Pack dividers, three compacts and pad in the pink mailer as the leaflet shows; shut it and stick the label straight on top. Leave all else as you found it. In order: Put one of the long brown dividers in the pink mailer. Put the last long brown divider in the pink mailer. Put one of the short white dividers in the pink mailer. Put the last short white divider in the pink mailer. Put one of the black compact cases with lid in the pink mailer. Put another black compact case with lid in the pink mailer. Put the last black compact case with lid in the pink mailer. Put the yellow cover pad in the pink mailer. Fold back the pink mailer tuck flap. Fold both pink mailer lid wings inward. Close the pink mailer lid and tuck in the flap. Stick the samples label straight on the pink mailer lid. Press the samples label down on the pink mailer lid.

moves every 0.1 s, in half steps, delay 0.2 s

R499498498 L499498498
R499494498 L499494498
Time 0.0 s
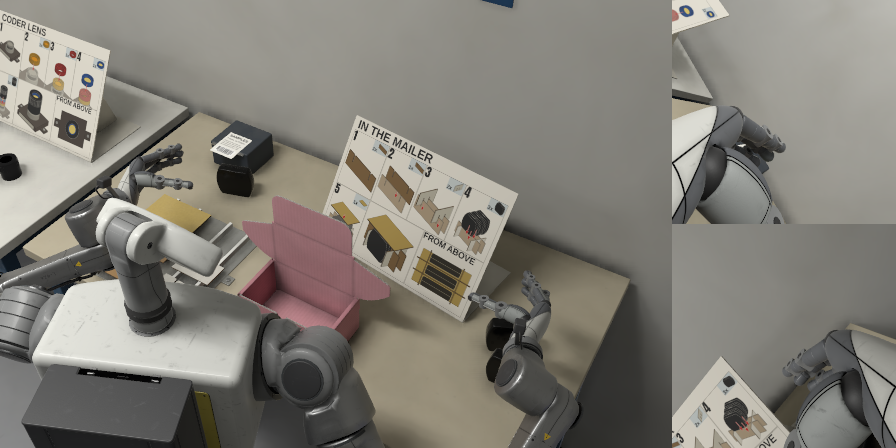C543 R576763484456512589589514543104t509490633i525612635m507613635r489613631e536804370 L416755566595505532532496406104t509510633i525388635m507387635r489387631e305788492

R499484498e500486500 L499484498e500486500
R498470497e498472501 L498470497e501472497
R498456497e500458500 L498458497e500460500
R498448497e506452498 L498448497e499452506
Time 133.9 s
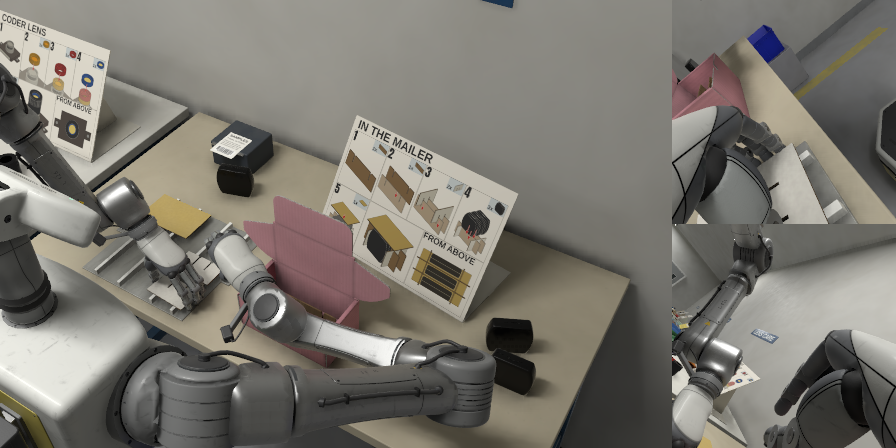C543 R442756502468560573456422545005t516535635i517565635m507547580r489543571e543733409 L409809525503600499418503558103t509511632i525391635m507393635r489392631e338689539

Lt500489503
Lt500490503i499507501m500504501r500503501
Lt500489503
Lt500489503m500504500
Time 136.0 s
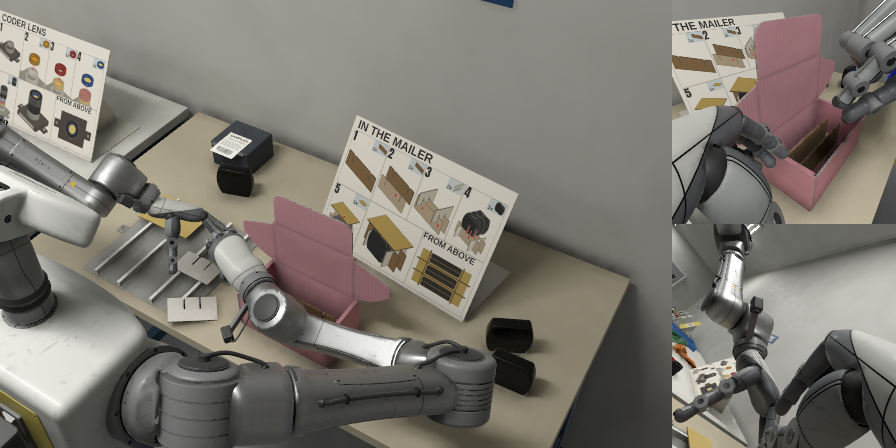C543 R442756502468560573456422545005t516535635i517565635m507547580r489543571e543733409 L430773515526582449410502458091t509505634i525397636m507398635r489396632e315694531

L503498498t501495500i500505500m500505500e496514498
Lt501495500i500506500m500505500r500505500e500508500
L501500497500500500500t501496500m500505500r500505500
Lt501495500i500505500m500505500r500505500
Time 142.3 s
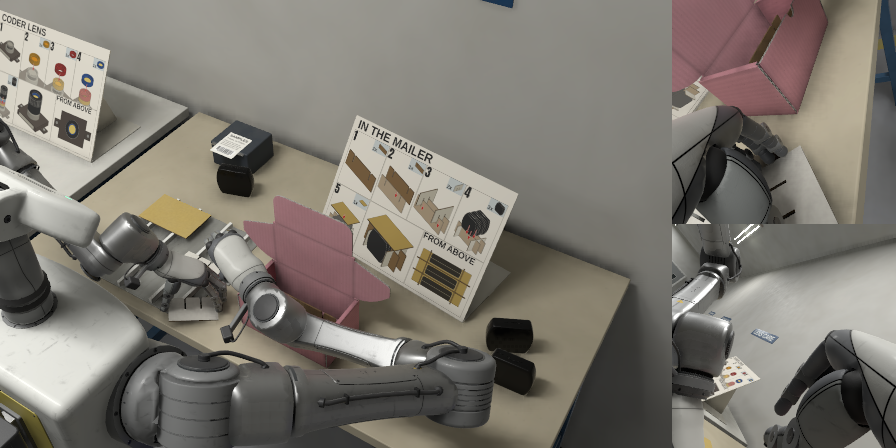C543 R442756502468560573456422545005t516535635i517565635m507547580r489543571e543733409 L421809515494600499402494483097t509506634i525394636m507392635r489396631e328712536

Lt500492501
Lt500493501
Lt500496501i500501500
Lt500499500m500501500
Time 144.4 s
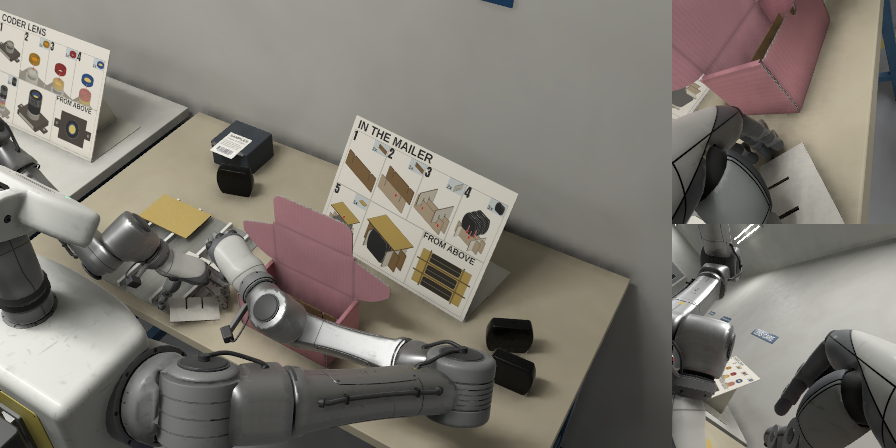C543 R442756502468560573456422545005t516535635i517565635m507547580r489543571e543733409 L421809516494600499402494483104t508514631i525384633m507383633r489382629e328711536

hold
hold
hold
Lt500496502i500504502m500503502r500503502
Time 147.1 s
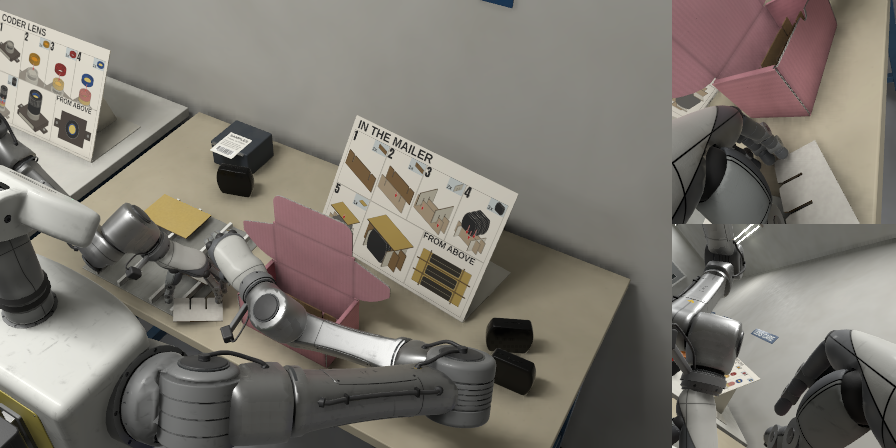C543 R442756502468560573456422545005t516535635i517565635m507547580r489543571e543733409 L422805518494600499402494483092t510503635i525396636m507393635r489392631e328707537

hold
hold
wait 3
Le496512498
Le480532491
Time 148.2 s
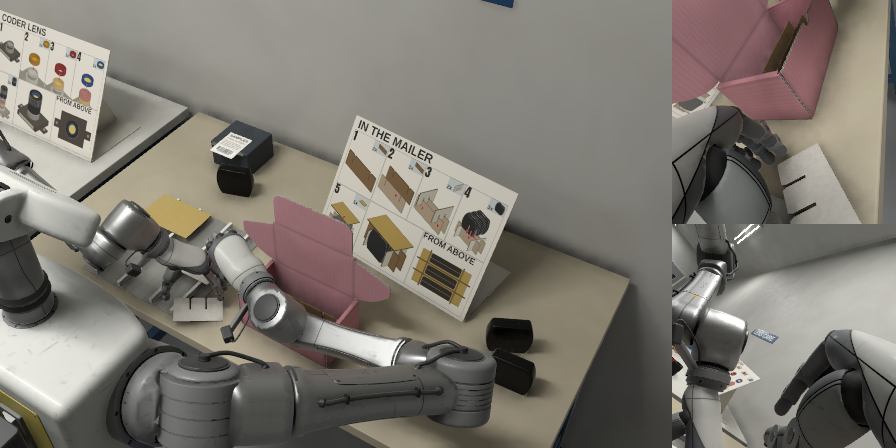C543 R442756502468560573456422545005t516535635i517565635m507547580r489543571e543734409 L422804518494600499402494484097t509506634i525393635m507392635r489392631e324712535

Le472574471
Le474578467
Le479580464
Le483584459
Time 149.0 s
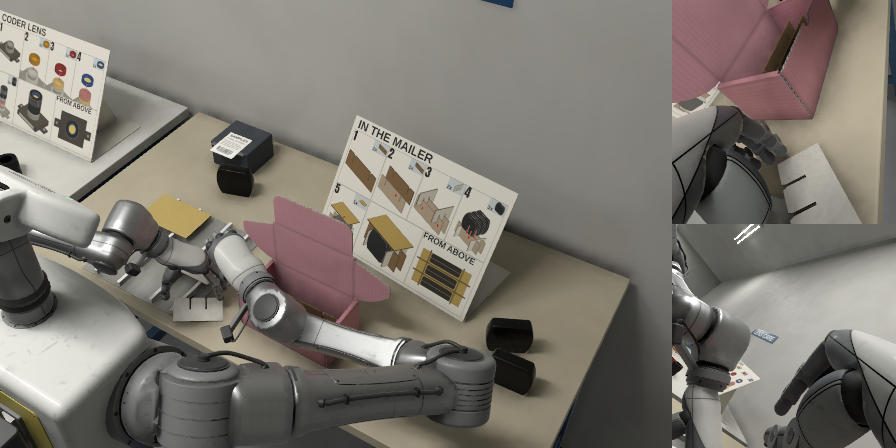C543 R442756502468560573456422545005t516535635i517565635m507547580r489543571e543733409 L422804518494600498402494484097t509506634i525393635m507392635r489392631e312743521

L493480504502502499500e505570449
L474434519502510499500e485490495
L450408537502518499500e455420529
L430428554502524499500
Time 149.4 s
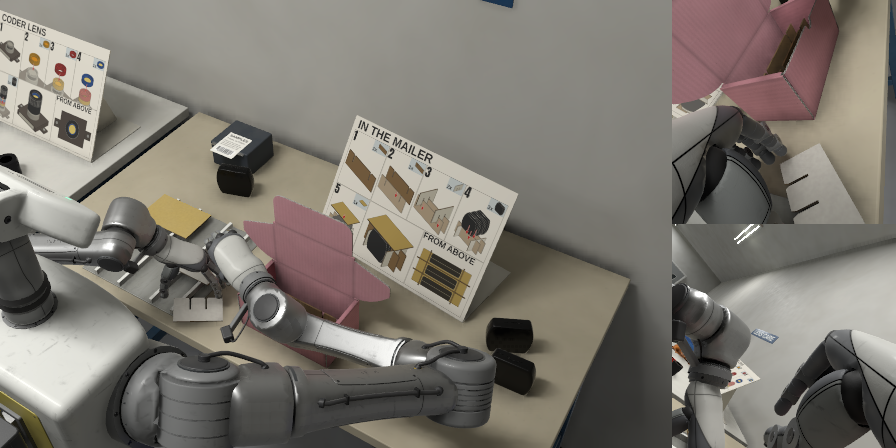C543 R442756502468560573456422545005t516535635i517565635m507547580r489543571e543733409 L421801519495600498401495485097t509506634i525393635m507392635r489392631e312761509

R496504500497502499500 L417460563501530497500
R489514505490506499500 L411472569499530498500
R480530510480512499500 L411472569498530497500
R470548517467520497500 L412472570498530497500
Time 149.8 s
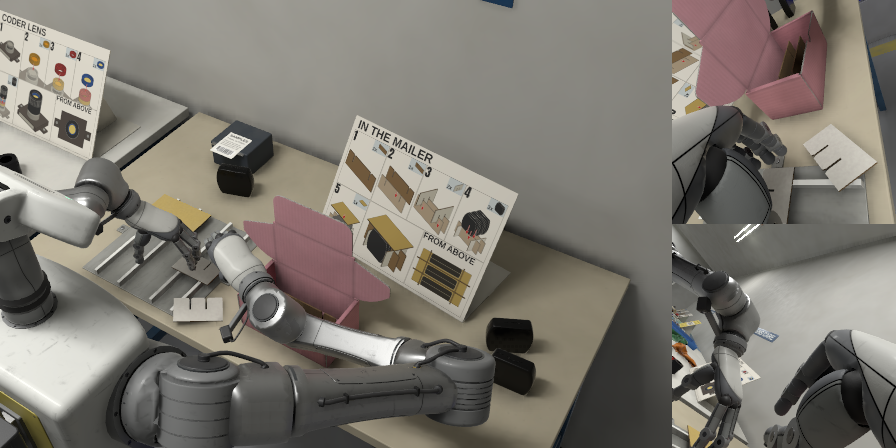C543 R442757502468562572456423547005t516535635i517565635m507547580r489543571e543733410 L406788530496600501400496504097t509506634i525393635m507392635r489392631e299742513

R465566523457526496500e460476604 L412474570499530498500e475438495
R460580526450530496500e443480615 L414474569499530498500
R456588528446532497500e432490612 L421476562499528498500
R456590528445532500500e423502602 L437478550499522498500
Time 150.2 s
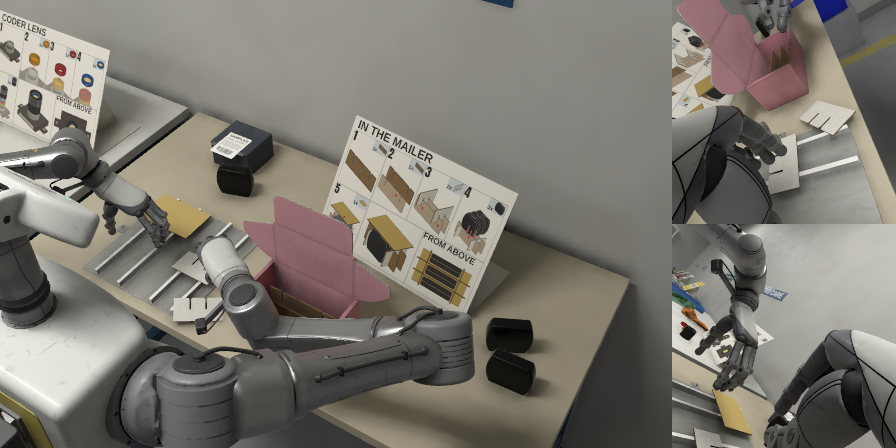C543 R436769506478578559464438570005t516535635i517565635m507547580r489543571e538730425 L388783545499600501403499526097t509506634i525393635m507392635r489392631e290723511

R460586526447532503500e425506586 L455484534500514500500
R463580524451530505500e429508571 L479490516
R468568520458526505500 L495496503499502503500
R477550517468520506500
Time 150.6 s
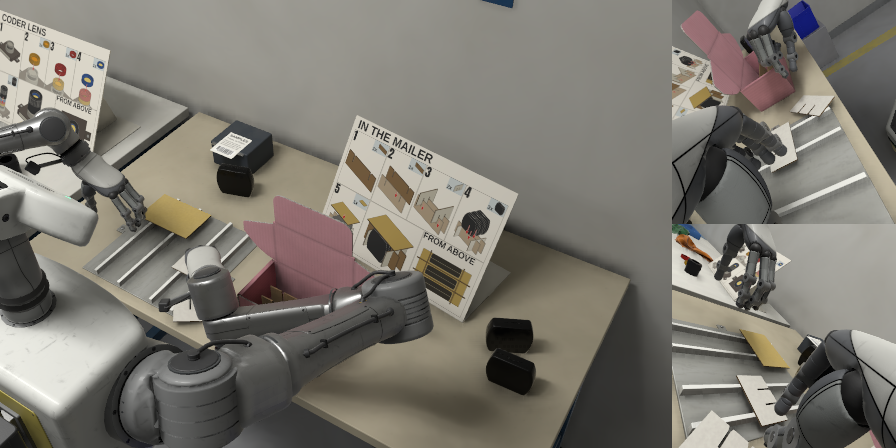C543 R428789511486595529483469594005t516535635i517565635m507547580r489543571e523731445 L376780554501600500408501539097t509506634i525393635m507392635r489392631e288718511

R486532511479514504500 L501498497500500500500
hold
R499502498
hold
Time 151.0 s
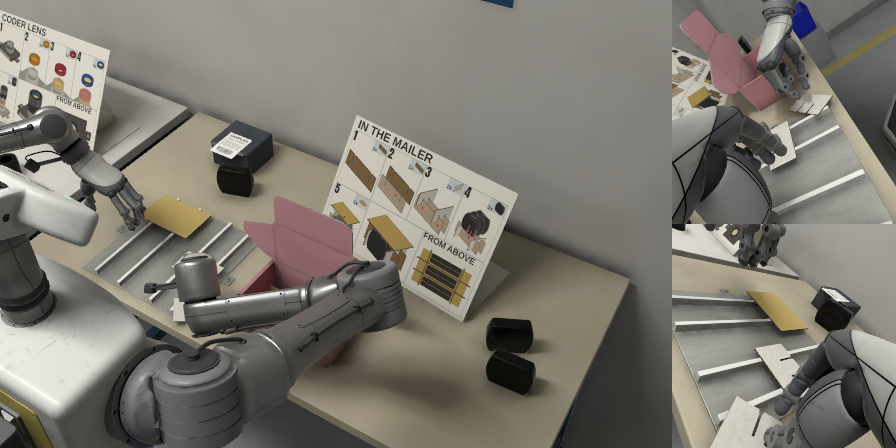C543 R423799514485598510496490599005t516535635i517565635m507547580r489543571e514733453 L376780555500600500408500540097t509506634i525393635m507392635r489392631e288718511

hold
R499498498
Li500499500
Rt499497500i499504500 Lt499504500i500496500m500496500r500496500
Rt499493500i499508500 Lt499507498i500493498m500492498r500492499
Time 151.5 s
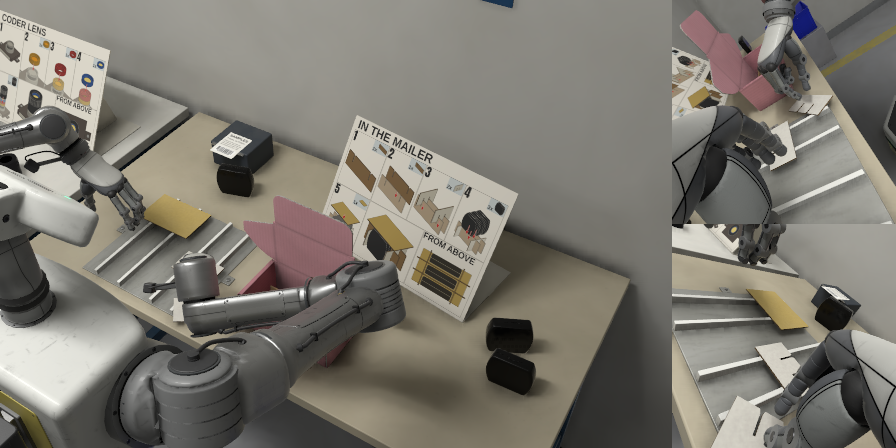C543 R423799514485598510497489599005t516535635i517565635m507547580r489543571e513733453 L375780555500600500408500539097t509506634i525393635m507392635r489392631e288718511

Rt498491500i499510500 Lt499509496i500491496m500490496r500490497
Rt498490499i499511500 Lt499510495i500491495m500491496r500491496
Rt498489499i500511500 Lt499506497i500494497r500495497
Rt498489500i500511500
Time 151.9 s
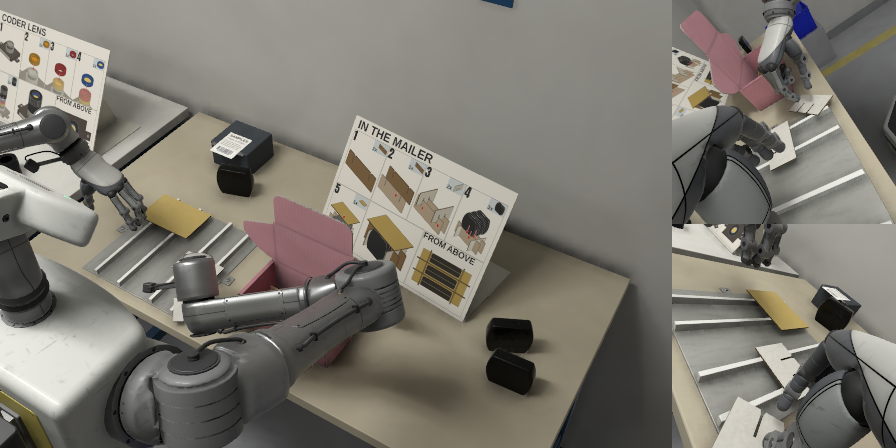C543 R423799514485598510497489599015t515529635i516572635m507547580r489543571e513733453 L375780555500600500408500539104t509512632i525386633m507385633r489384630e288718511

Rt498489500i500511500
Rt499491500i500509500
hold
hold
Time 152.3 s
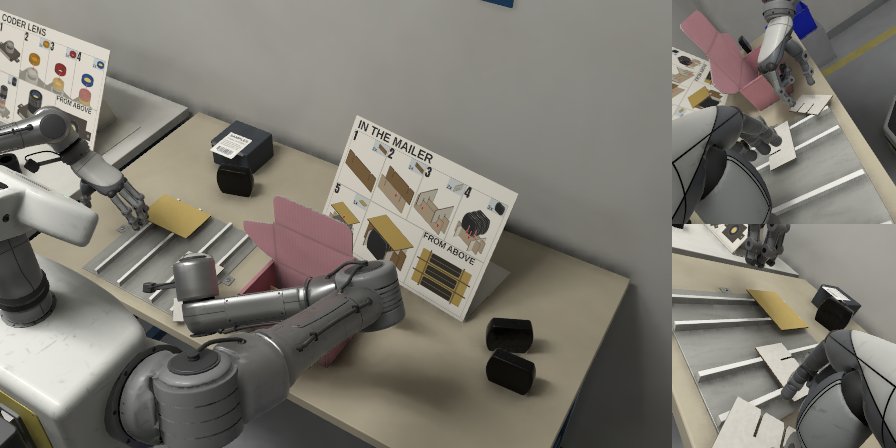C543 R423799514485598510497489599035t513515634i516586636m507547580r489543571e513733453 L375780555500600500408500539104t508518629i525380630m507379631r489379627e288718511

hold
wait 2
R501516497
R503534498500502500500
R502542496e491526494
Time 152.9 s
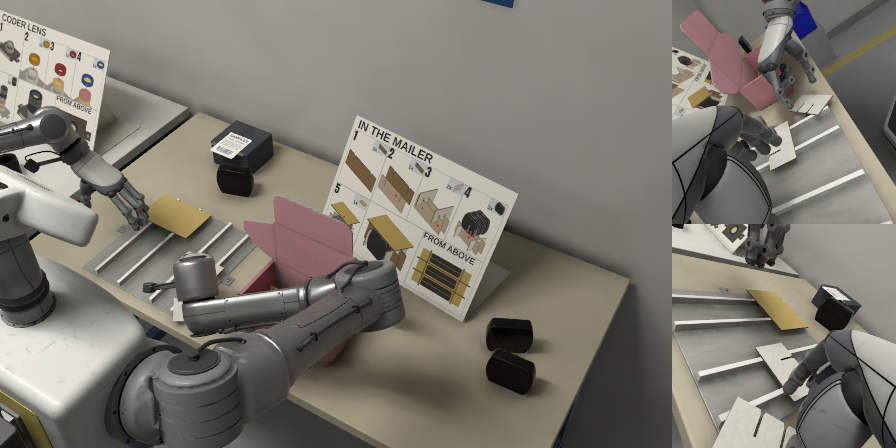C543 R423799514485598510497489599043t512510634i516592635m507547580r489543571e513733453 L375780555500600500408500539104t508518629i525380630m507379631r489379627e288718511

R502534499
R501526497
R501520497
R501510497
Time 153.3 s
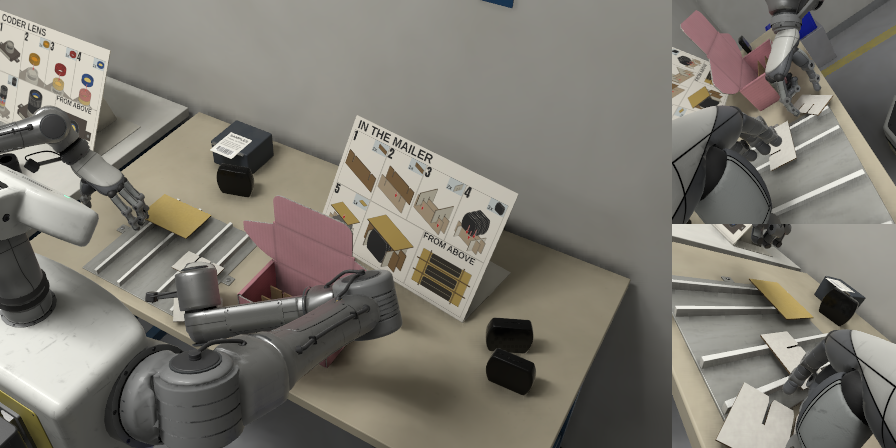C543 R423807514485598510497490599043t512510634i516592635m507547580r489543571e511738452 L376779555500600500408500539104t508518629i525380630m507379631r489379627e288718511

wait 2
Rt500502500i500498500
Rt501505500i500495500
hold
Ri500495500
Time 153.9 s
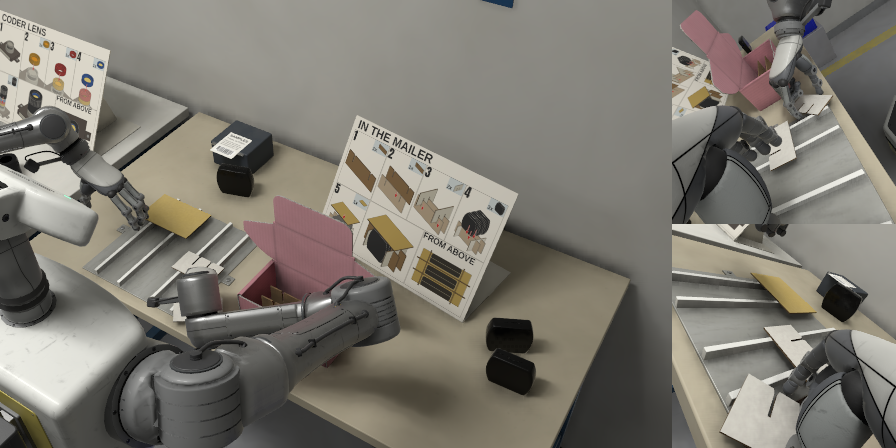C543 R423809514485598510497489599043t512510634i516591635m507547580r489543571e511740451 L375780555500600500408500539104t508518629i525380630m507379631r489379627e288718511

Rt500499500i500499500
Rt500503500i501495500m500500499r500500499
Rt500508499i501492499m500500496r500500497
Rt500508499
Rt500509499i500492499m500500497r500500497
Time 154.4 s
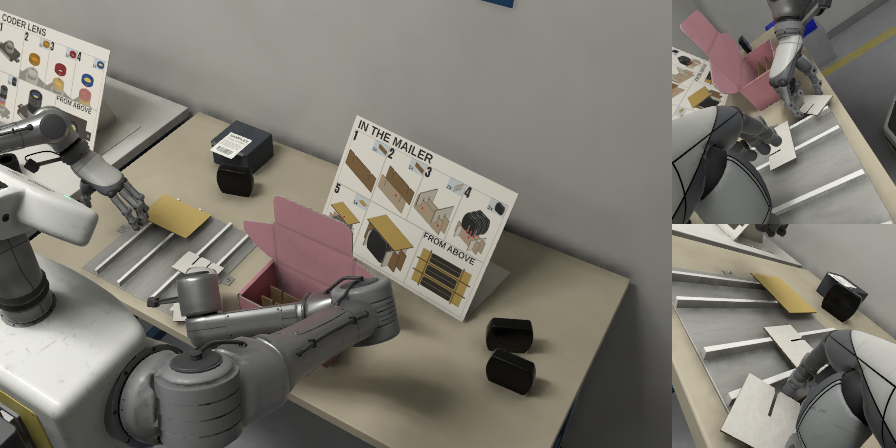C543 R423809514485598510497489599038t512513634i516587636m507547580r489543571e511740451 L375780555500600500408500539104t508518629i525380630m507379631r489379627e288718511

Rt500509500m500500497r500500497
Rt500508500m500500497r500500497
R501496497t500508500m500500497r500500497
R501490497t500509499m500500497r500501497
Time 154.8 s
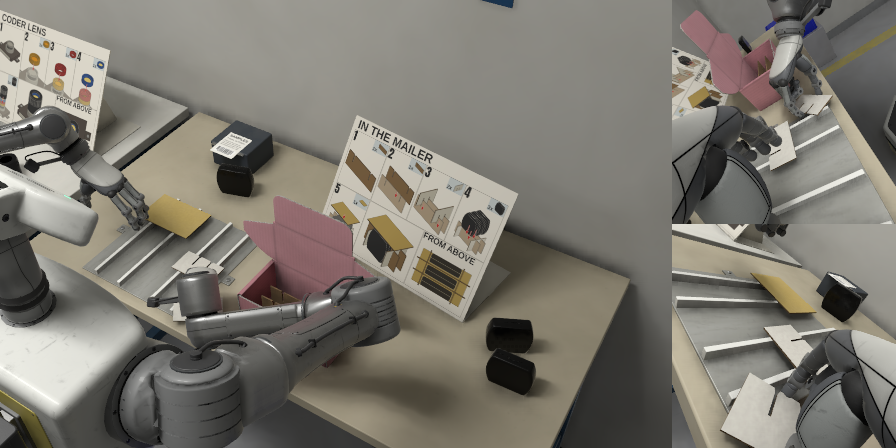C543 R423809514485598510497489599036t513514634i516586635m507547575r489543567e511740451 L375780555500600500408500539104t508518629i525380630m507379631r489379627e288718511

R501482497
R501472497500504500500t501509499m500500497r500501497
R499466498499510498500
R490470506495520496500t500508499m500501498r500501498e474480531
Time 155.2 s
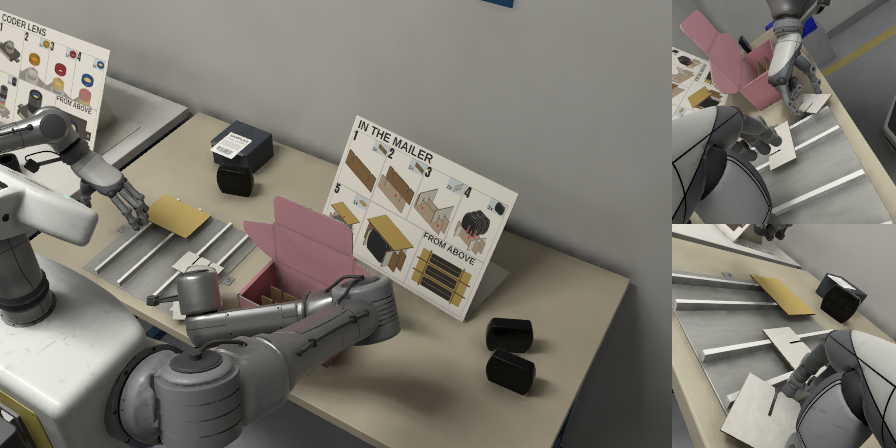C543 R423808514485598510497489599036t513514634i516586635m507547571r489544563e511740451 L375780555500600500408500539104t508518629i525380630m507379631r489379627e288718511

R480478513493528493500
R470488519490532492500
R466496522490534492500t500508500m500500499r499501499
R466500522491536494500t500508500
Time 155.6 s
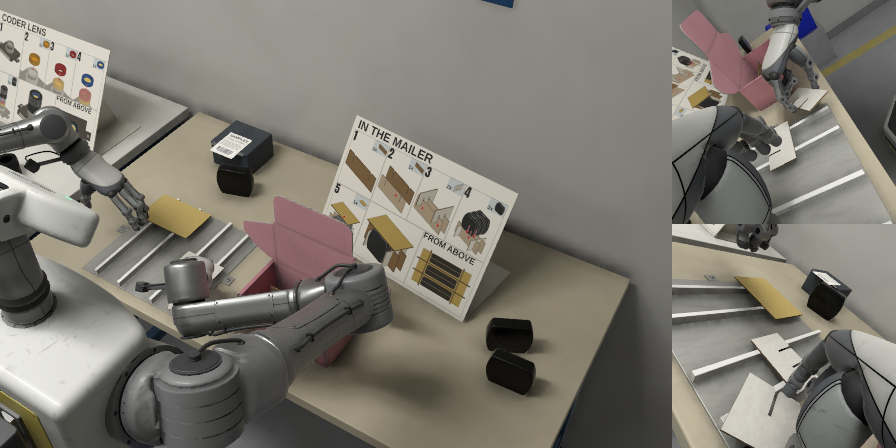C543 R421802516489599509510492599037t513514634i516586635m507548569r489545561e507737456 L376780555500600500408500539104t508518629i525380630m507379631r489379627e288718511

R466500522491536494500t500509500
R466502522490536492500t500509499e413508532
R466502522492536491500t500509499e411502531
R468500520493532493500t500508499e420488530
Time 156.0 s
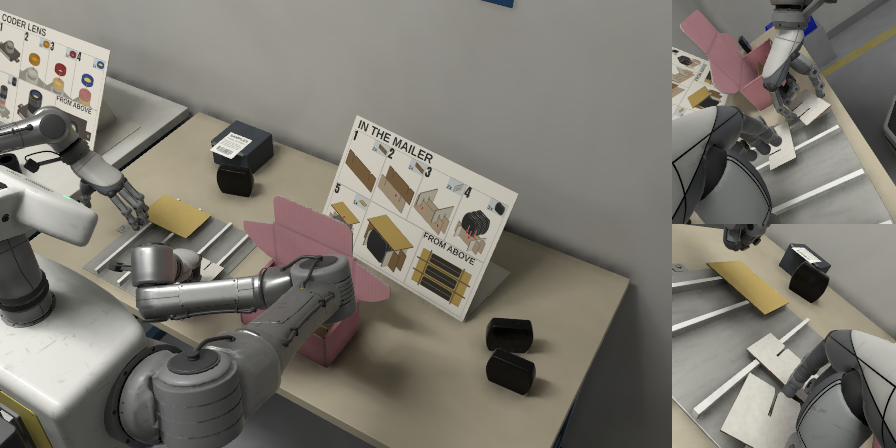C543 R415802521494600504534498594037t513514634i516586635m507548568r488546560e492740463 L375780555500600500408500539104t508518629i525380630m507379631r489379627e288718511

R473498517494526494500t500508499e433476529
R487498509498516497500t500508499e458478520
R497498502t500508499e483492506
Rt500508500
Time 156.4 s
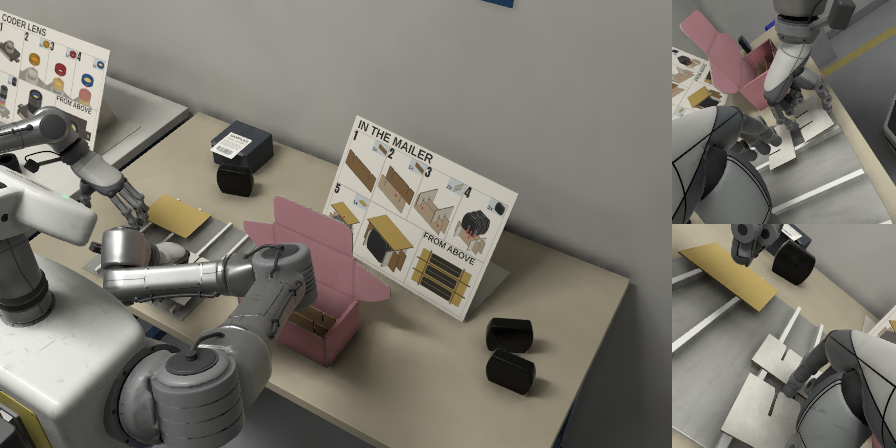C543 R409803525499600498555502584037t513514634i516586635m507548568r488546560e476738469 L375780555500600500408500539104t508518629i525380630m507379631r489379627e288718511

R501498497500500500500t500508500
Rt500509500
R498500497t500509499
R499512498t500509499
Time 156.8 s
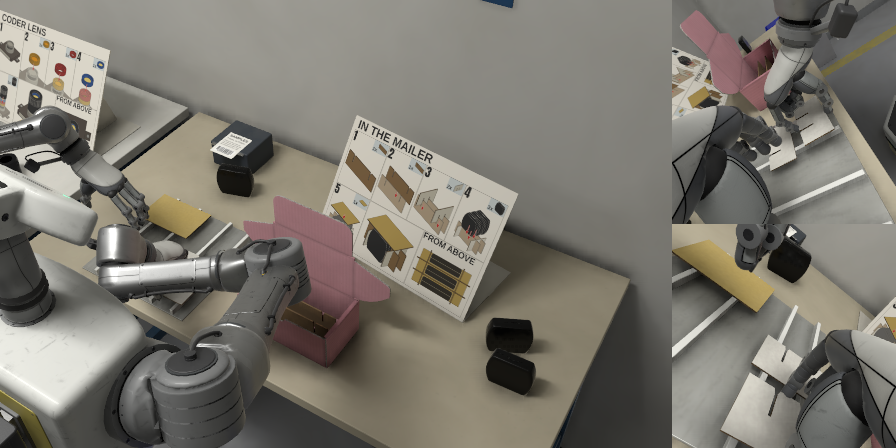C543 R408803526500600498557502582037t513514634i516586635m507548568r488546560e474737470 L376779555500600500408500539104t508518629i525380630m507379631r489379627e288718511

R499522498500498500500t500508499
R501522497t500508499
R500516496t500508499
R501508497t500508499
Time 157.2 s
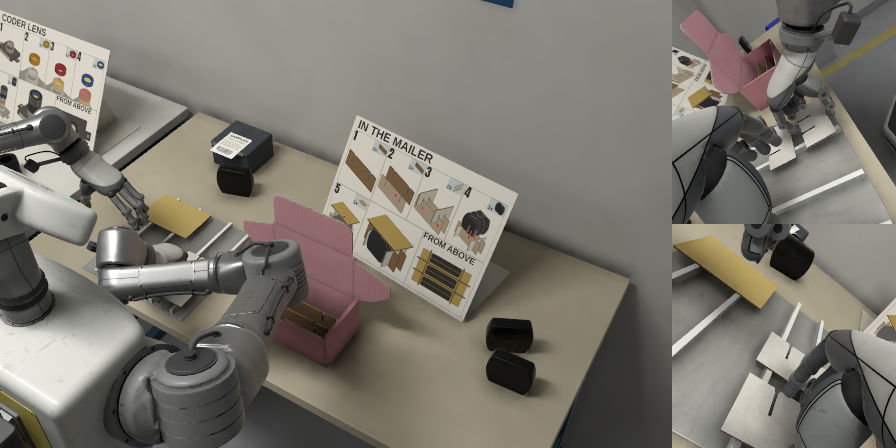C543 R408806526500600498557502582037t513514634i516586635m507548568r488546560e473738469 L375780555500600500408500539104t508518629i525380630m507379631r489379627e288718511

Rt500508500
Rt500509500
Rt500509500
Rt500509499
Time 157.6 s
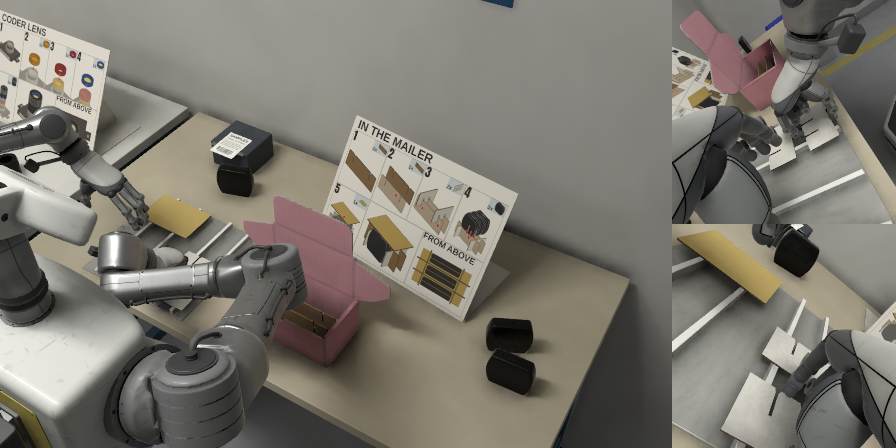C543 R408808526500600498556502583037t513514634i516586635m507548568r488546560e473739469 L375779555500600500408500539104t508518629i525380630m507379631r489379627e288718511

Rt500509499
Rt500509499
R502500496t500509499
Rt500509499
Rt500508499
Rt500508499
Rt500508499
R501498497t500504500i501496500
Rt500500501i500500501
Rt500499500i500501500
hold
Rt500499500i500501500
Rt500499500i500501500
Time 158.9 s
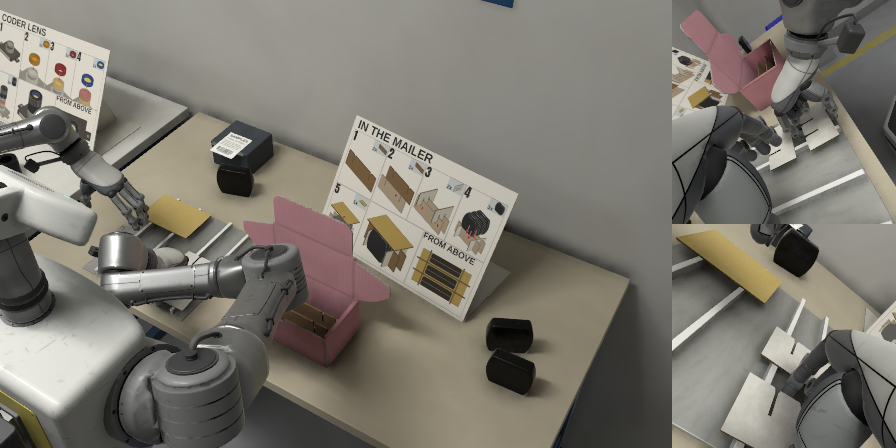C543 R408808526500600498556502582039t512512634i516587636m507548568r488546560e473739469 L375780555500600500408500539104t508518629i525380630m507379631r489379627e288718511

Rt500499500i500502500
Ri500503500m500499504r500499504
Ri500502500m500499506r501497507
Rm500500507r501498508
Rm500500507r500499506
R501490497m500500506r500500504
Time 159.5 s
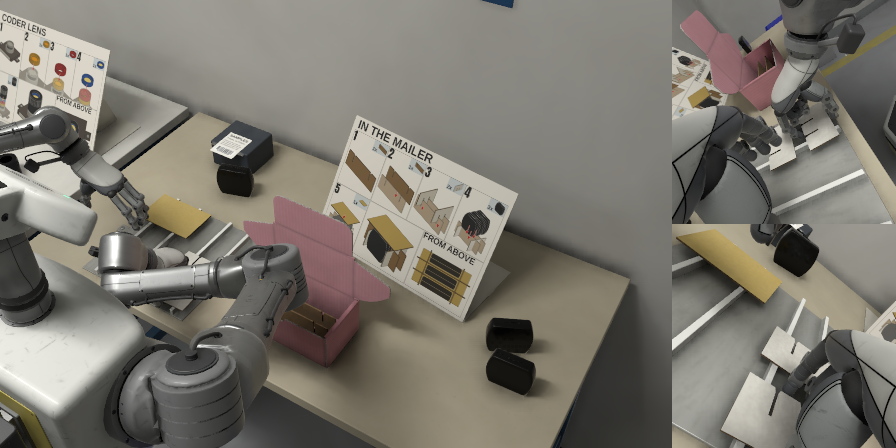C543 R408808526500600498556502582041t512511634i516590635m507547573r489544565e473739469 L375780555500600500408500539104t508518629i525380630m507379631r489379627e288718511

R501476497e501480509
R502454496500498500500m500500502r500500502e507448519
R505432492502496499500e514434522
R515422483510484494500e536436512
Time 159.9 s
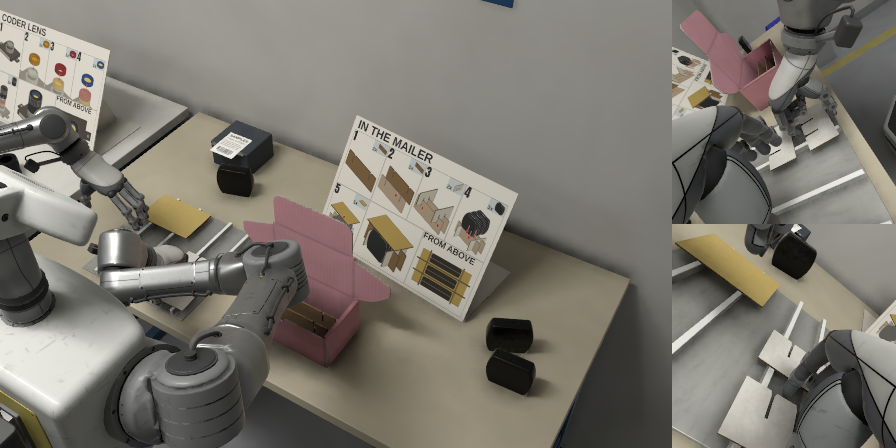C543 R408805526500600498556502583042t512511634i516590635m507547579r489544570e474738470 L375780555500600500408500539104t508518629i525380630m507379631r489379627e288718511

R533426470523466488500e559442503
R546434461531454482500e576446492
R552440455535448480500e585456481
R552442455536446482500
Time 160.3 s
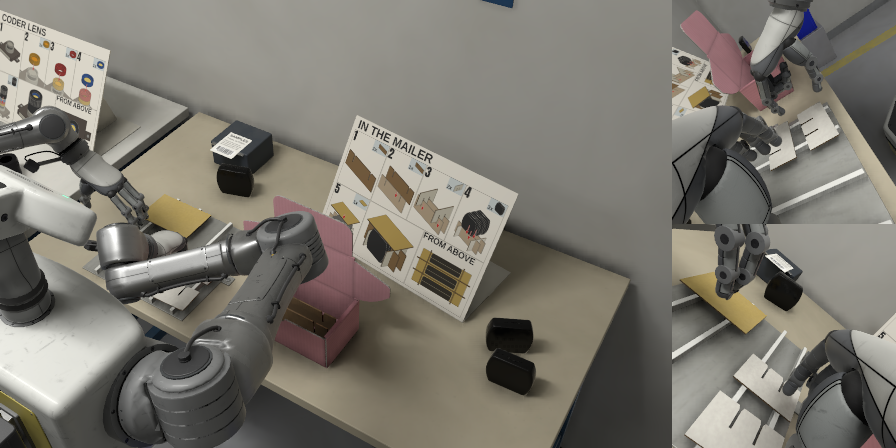C543 R412790523505599510542489590042t512511634i516590635m507547580r489544571e481725472 L375780555500600500408500539104t508518629i525380630m507379631r489379627e288718511

R554444454538446485500
R554442454538446490500e600444455 L510502489
R555444453541446493500e604444443 L526510474500502500500
R558444453541446497500e607452427 L545522455500506500500
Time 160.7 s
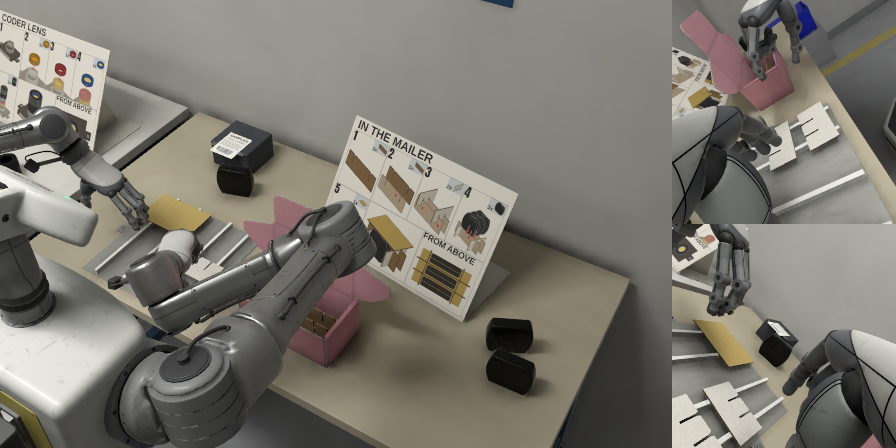C543 R423778515508592539503461592042t512511634i516590635m507547580r489544571e500715467 L376780555500600500408500539104t508518629i525380630m507379631r489379627e288718511

R559444455540448500500e614460408 L561532440500508500500e513522509
R559446458540448503500e609464395 L573538429501508497500e529550512
R555452460537450505500e594466395 L579538426501508497500
R547462465530458502500 L577540424499508498500
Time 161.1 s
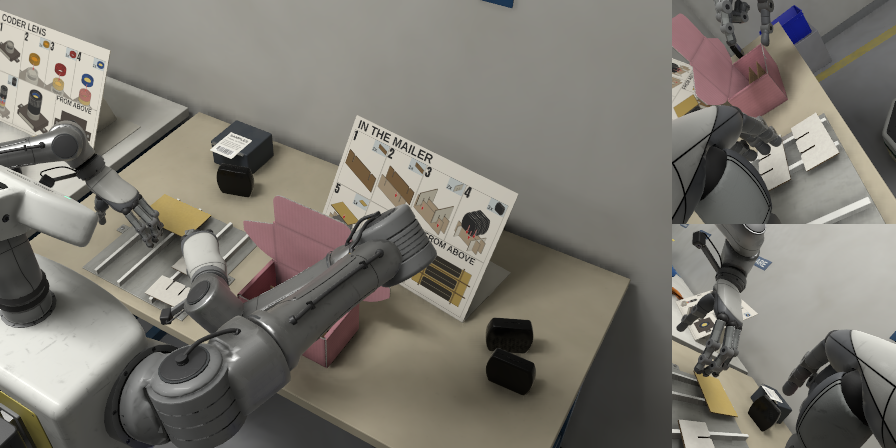C543 R434765508490576564471436571042t512511634i516590635m507547580r489544571e522705453 L386785545500600500410500543104t508518629i525380630m507379631r489379627e291722513

R535474473523468502500 L575540428499508498500
R521486484513478501500 L567536434498508497500
R510494494 L554526447501506497500
L534516464501504497500
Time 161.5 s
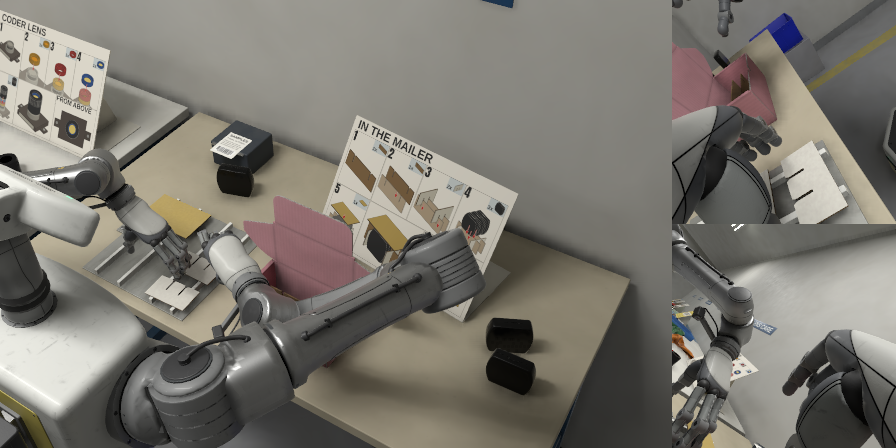C543 R442757502471561573456423547042t512511634i516590635m507547580r489544571e537699435 L402794530501600499412502548104t508518629i525380630m507379631r489379627e298735515

L515508483
hold
L501498497
hold
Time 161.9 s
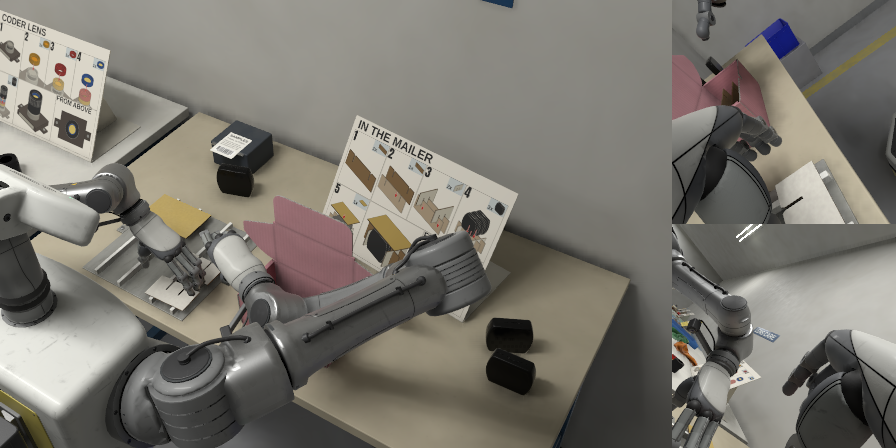C543 R442756502469561573455423545042t512511634i516590635m507547580r489544571e538698432 L408797524502600499414503550104t508518629i525380630m507379631r489379627e304742516

L501508497
L500526496
L498538494
L498540497
L500536496
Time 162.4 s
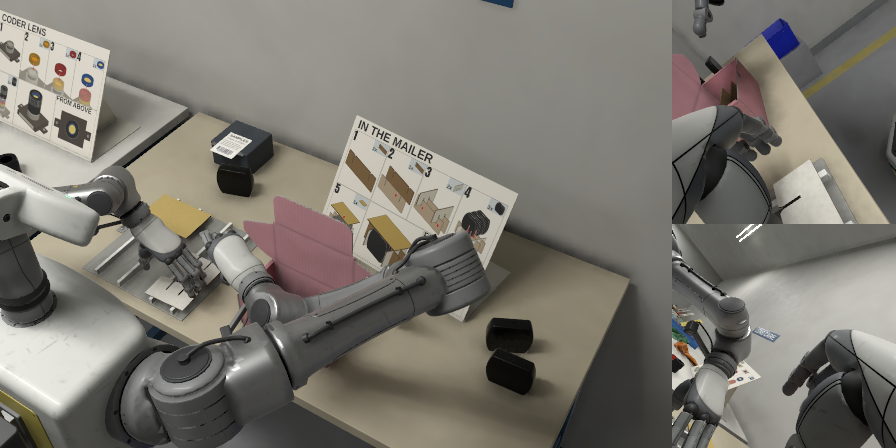C543 R442756502469561573455423545042t512511634i516590635m507547580r489544571e538698432 L408800524503600498414503550104t508518629i525380630m507379631r489379627e304743515

L501530497
L501520497
L501508497
hold
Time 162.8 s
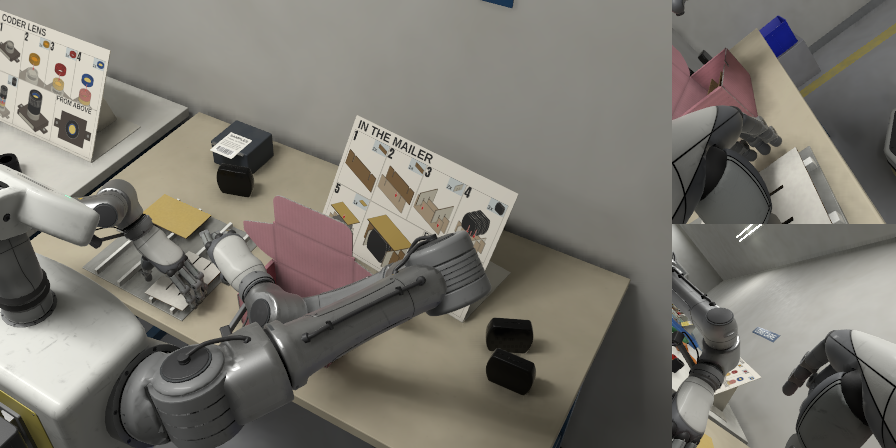C543 R442756502469561573455423545042t512511634i516590635m507547580r489544571e538698432 L408808524503600498414503550104t508518629i525380630m507379631r489379627e305747513

hold
Lt500497501i500502501m500502501r500502501
Lt501494503i500506503m500505503r500505503
Lr500505503
Li500505503m500505503r500505503
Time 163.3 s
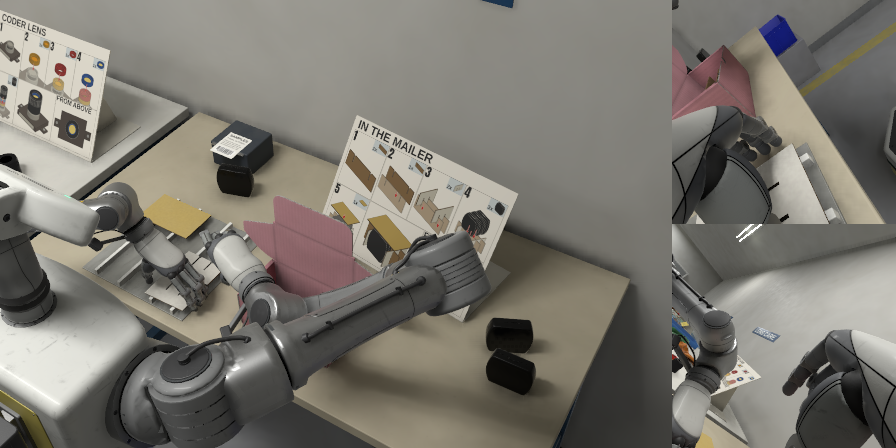C543 R442756502469561573455423545042t512511634i516590635m507547580r489544571e538698432 L408809524503600498414503550104t508517629i525380631m507380631r489379627e305748513

Lt500497502i500504502m500505502r500505502
Li500505502m500505501r500506501
Lt500497501i500505501m500505500r500505500
Lt501495501i500504500m500505500r500505500
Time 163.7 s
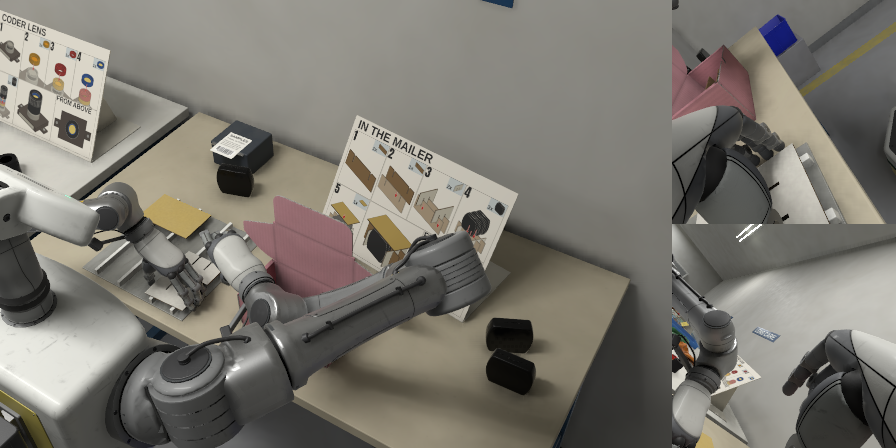C543 R442756502469561573455423545042t512511634i516590635m507547580r489544571e538698432 L408809524503600499414503550104t509512632i525387634m507386635r489386631e305748513

Lt500499500i500501500m500505500r500505500
Lt500501500i500499500m500501500r500501500
Lt500494502i500506501m500503500r500501500
Lt500487503i500509501m500504500r500501500
